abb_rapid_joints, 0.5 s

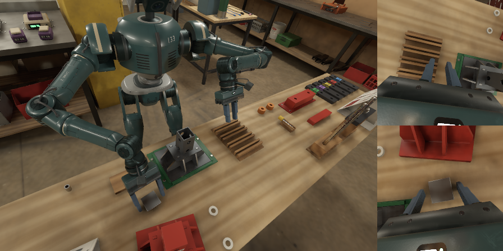R joints 69 40 -80 91 -126 61 41, 600 -173 18, 51 13 -85, 25 -97 0, 78. L joints 84 55 -76 128 -116 95 78, 450 212 157, 48 8 -88, 16 -99 0, 28. Torso joints 328. Base. Camera 851 -211 651, -60 34 -72, 40 91 10
T_ROB_R: MoveAbsJ [69.2,40.4,-80.1,90.6,-126.1,60.8,41.1], vmax, fine, tool0;
T_ROB_R: g_MoveTo 77.9;
T_ROB_L: MoveAbsJ [83.9,54.9,-75.5,127.7,-115.5,94.5,78.3], vmax, fine, tool0;
T_ROB_L: g_MoveTo 27.9;
Set_torso [328.5];
Set_base [0.0,0.0,0.0];

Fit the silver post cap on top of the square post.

T_ROB_R: MoveAbsJ [69.1,40.5,-80.1,90.7,-126.3,60.6,41.2], vmax, fine, tool0;
T_ROB_R: g_MoveTo 37.9;
